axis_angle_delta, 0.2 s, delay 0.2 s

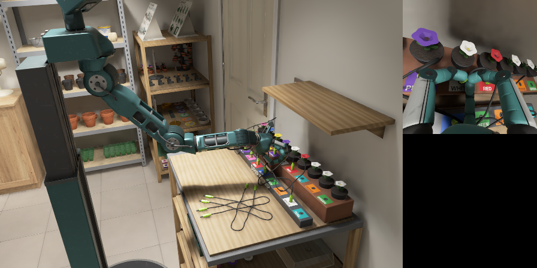R 762 -111 114, 80 -26 -55, -32 -95 -2, 3, tips 0 -14 137, 4 2 136, -9 5 134. Base. Camera 115 -1185 808, 23 87 -43, 96 -28 -5

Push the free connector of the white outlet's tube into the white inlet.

position: -0.2 0.1 -2.4; rotation: 0.13 0.99 0.03 1.5; gripper: 0.0; thumb: 0.0 1.1 -0.7; index: -1.4 -0.8 -1.0; middle: 0.8 -0.5 -0.6
